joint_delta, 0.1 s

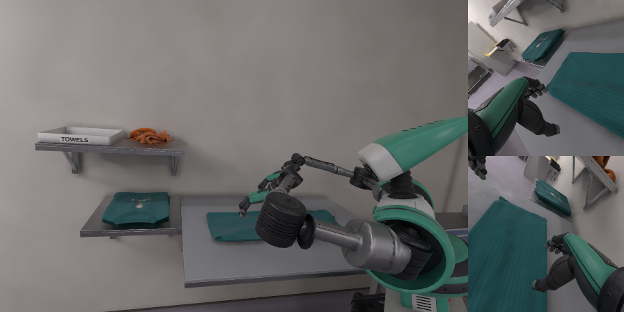R joints 105 62 -80 101 89 -62 11, 596 -213 946, 1 7 -100, 88 48 4, 78, tips 15 0 125, 21 93 126, 4 93 126, -13 94 122, -28 95 107. L joints 118 40 -91 118 63 -87 95, 531 60 954, 9 -10 -99, -97 -24 -6, 78, tips 15 0 124, 21 -93 126, 4 -93 125, -12 -94 122, -27 -95 107. Torso joints 156. Base. Camera 130 894 1354, 52 -83 -19, -83 -54 9

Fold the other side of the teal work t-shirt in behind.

R495501504489519500476499t500501500i500500500m500500500r500500500l500500500 L499475501495497482531501i500500500m500500500r500500500l500501500 B500500500
